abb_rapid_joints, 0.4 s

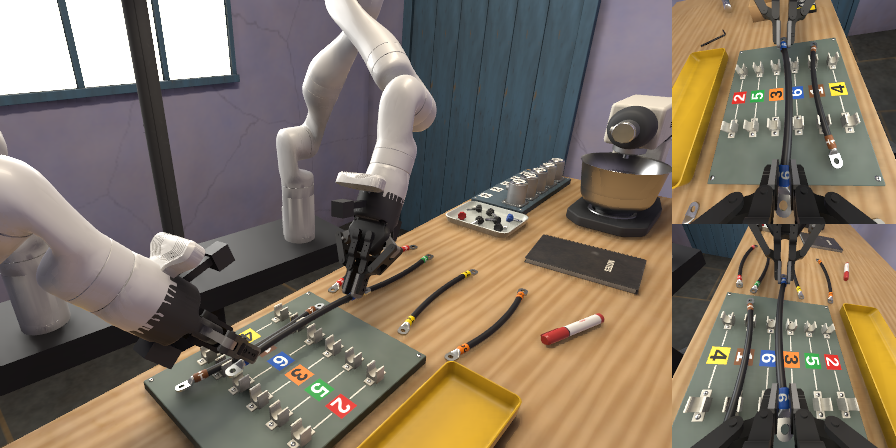R joints -7 42 -9 79 -40 62 121, 626 -147 93, 5 65 -76, 98 12 17, 11. L joints 2 34 -14 91 -33 42 96, 599 75 94, 18 -53 -83, -98 -12 -14, 11. Camera 1055 -333 469, -71 57 -41, 63 78 0
T_ROB_R: MoveAbsJ [-7.0,42.3,-9.0,79.0,-40.0,62.3,121.4], vmax, fine, tool0;
T_ROB_R: g_MoveTo 10.7;
T_ROB_L: MoveAbsJ [1.6,34.5,-13.9,90.5,-32.8,42.0,95.8], vmax, fine, tool0;
T_ROB_L: g_MoveTo 10.6;

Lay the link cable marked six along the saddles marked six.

T_ROB_R: MoveAbsJ [-11.1,42.6,-9.1,80.9,-39.2,63.1,125.2], vmax, fine, tool0;
T_ROB_R: g_MoveTo 0.0;
T_ROB_L: MoveAbsJ [6.3,35.3,-13.9,91.6,-32.7,37.4,92.3], vmax, fine, tool0;
T_ROB_L: g_MoveTo 0.0;
